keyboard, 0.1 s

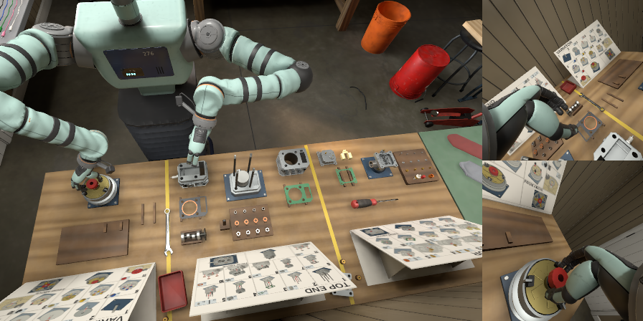R -491 861 322, 0 100 0, -83 0 -56, 42, tips 13 12 105, 17 67 105, 3 66 105. L -119 685 355, -26 97 1, 3 0 100, 30, tips 13 -18 105, 18 -61 105, 4 -60 105. Base. Camera 965, 4 89 44, 100 -5 0

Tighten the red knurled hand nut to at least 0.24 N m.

R> s1 x10 thumb 0 1 0 index 0 -1 0 middle 0 -1 0
